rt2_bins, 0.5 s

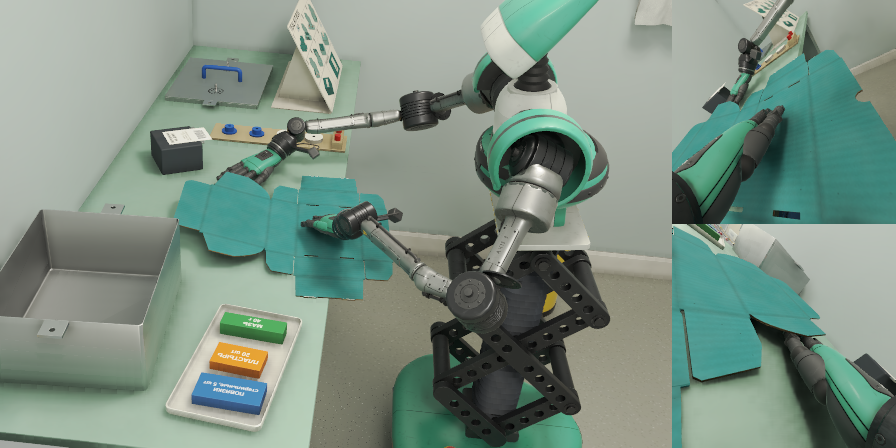R 667 -173 779, 22 25 -94, 63 70 34, 29, tips 56 104 74, 27 143 97, 4 153 102, -17 145 97, -40 123 85. L 430 57 795, 7 -14 -99, -45 88 -15, 30, tips 56 -104 74, 27 -144 97, 5 -154 102, -17 -143 100, -40 -123 85. Base. Camera 387 1567 1814, 3 -85 -53, -99 -7 7

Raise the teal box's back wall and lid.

0 128 128 128 128 128 128 177 128 128 128 128 128 128 128 128 128 128 128 128 128 128 128 128 128 121 128 128 128 179 128 128 128 128 128 128 128 128 128 127 124 124 128 128 128 128 128 128
